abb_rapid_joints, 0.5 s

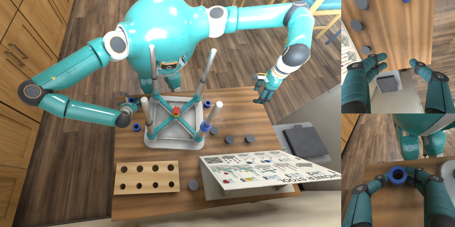R joints 79 92 -80 133 120 -74 -25, 179 -247 25, -73 26 -64, 33 94 0, 31, tips 0 -25 145, 12 23 146, -12 23 147. L joints 114 93 -66 116 -75 95 -158, 460 300 198, -1 1 -100, -87 49 1, 49, tips 0 34 145, 12 -32 146, -12 -32 146. Torso joints 313. Base. Camera 669 -243 787, -40 20 -89, 38 92 4
T_ROB_R: MoveAbsJ [78.8,92.4,-80.1,133.2,119.5,-74.4,-24.6], vmax, fine, tool0;
T_ROB_R: g_MoveTo 31.3;
T_ROB_R: Set_thumb [0.0,-25.2,145.1];
T_ROB_R: Set_index [11.5,23.1,146.4];
T_ROB_R: Set_middle [-11.5,23.4,146.6];
T_ROB_L: MoveAbsJ [113.5,92.9,-66.5,116.0,-74.9,94.9,-158.2], vmax, fine, tool0;
T_ROB_L: g_MoveTo 48.8;
T_ROB_L: Set_thumb [0.0,33.7,145.4];
T_ROB_L: Set_index [11.5,-32.2,146.1];
T_ROB_L: Set_middle [-11.5,-32.1,146.2];
Set_torso [313.2];
Set_base [0.0,0.0,0.0];

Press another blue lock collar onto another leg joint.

T_ROB_R: MoveAbsJ [80.0,95.1,-78.5,134.8,122.2,-75.3,-24.1], vmax, fine, tool0;
T_ROB_R: g_MoveTo 15.4;
T_ROB_R: Set_thumb [0.0,7.6,129.7];
T_ROB_R: Set_index [11.5,-2.9,136.3];
T_ROB_R: Set_middle [-11.5,-3.7,135.5];
T_ROB_L: g_MoveTo 48.9;
T_ROB_L: Set_thumb [0.0,33.5,145.3];
T_ROB_L: Set_index [11.5,-32.5,146.2];
T_ROB_L: Set_middle [-11.5,-32.4,146.1];
